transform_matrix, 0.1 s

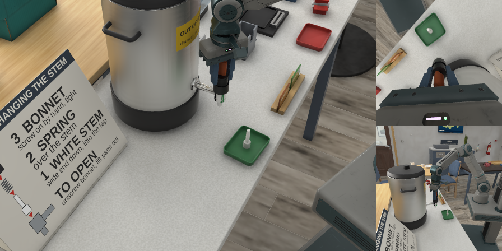R 505 225 181, 0 0 -100, 25 97 0, 32. Camera -207 962 1105, 51 -45 -73, -66 -76 1
matrix: -0.967 0.254 0.003 0.505 0.254 0.967 -0.002 0.225 -0.004 -0.001 -1.000 0.181; gripper: 0.032

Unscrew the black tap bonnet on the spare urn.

matrix: -0.971 0.241 -0.002 0.505 0.241 0.971 -0.009 0.225 0.000 -0.009 -1.000 0.180; gripper: 0.022
